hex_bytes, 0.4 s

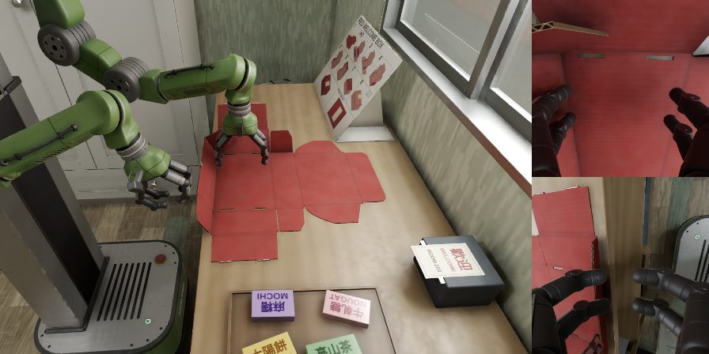R -209 568 588, 37 93 2, -93 37 -5, 25, tips 18 -21 131, 18 20 131, -18 20 131, -18 -20 131. L -69 613 809, 0 100 0, 100 0 6, 111, tips 18 63 146, 18 -63 147, -18 -63 146, -18 63 146. Base. Camera 646, 0 65 76, 100 0 0

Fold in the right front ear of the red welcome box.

82388791A800800800CD88008008008008008008008008008008008008077E988A800800800204800800800800800800800800800800800800800800800
